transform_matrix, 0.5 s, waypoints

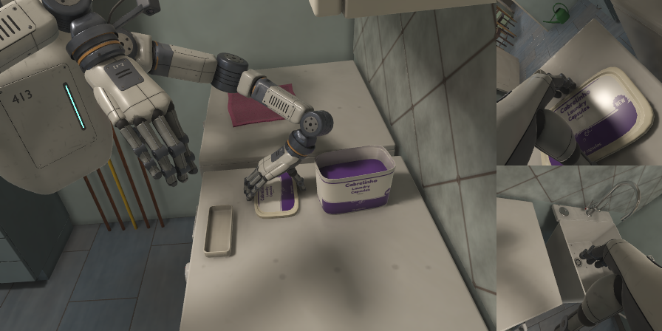R 441 37 376, 0 0 -100, 100 0 0, 96, tips 15 -12 123, 21 106 124, 4 106 125, -13 107 122, -28 104 102. L 321 369 9, 3 -2 -100, 72 70 0, 96, tips 15 21 119, 21 -114 119, 4 -115 120, -12 -115 117, -28 -112 97. Camera 876 -173 690, -61 51 -61, 70 71 -11
right matrix: 0.001 1.000 -0.001 0.441 1.000 -0.001 0.000 0.037 0.000 -0.001 -1.000 0.376; gripper: 0.096; thumb: 0.015 -0.012 0.123; index: 0.021 0.106 0.124; middle: 0.004 0.106 0.125; ring: -0.013 0.107 0.122; little: -0.028 0.104 0.102
left matrix: -0.698 0.715 0.026 0.321 0.715 0.699 -0.023 0.369 -0.034 0.003 -0.999 0.009; gripper: 0.096; thumb: 0.015 0.021 0.119; index: 0.021 -0.114 0.119; middle: 0.004 -0.115 0.120; ring: -0.012 -0.115 0.117; little: -0.028 -0.112 0.097

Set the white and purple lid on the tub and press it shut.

right matrix: 0.001 1.000 -0.001 0.441 1.000 -0.001 0.000 0.038 0.000 -0.001 -1.000 0.376
left matrix: -0.698 0.716 0.030 0.321 0.715 0.699 -0.018 0.369 -0.034 0.009 -0.999 0.007; thumb: 0.015 0.009 0.123; index: 0.021 -0.106 0.124; middle: 0.004 -0.110 0.123; ring: -0.012 -0.106 0.121; little: -0.028 -0.103 0.103
